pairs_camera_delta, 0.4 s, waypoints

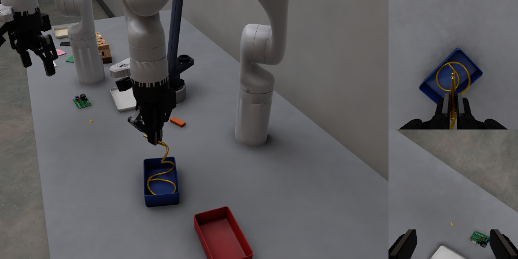R -392 -159 897, 1 81 58, -84 -32 45, 85. L -88 8 800, 0 81 59, 61 -47 64, 7. Camera 1430, -1 -81 -59

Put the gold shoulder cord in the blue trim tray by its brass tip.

R: position x=+0 y=+0 z=+0 | L: position x=+4 y=+57 z=+34 rotation rx=-0.1 ry=+12.2 rz=+8.6 grip=-7
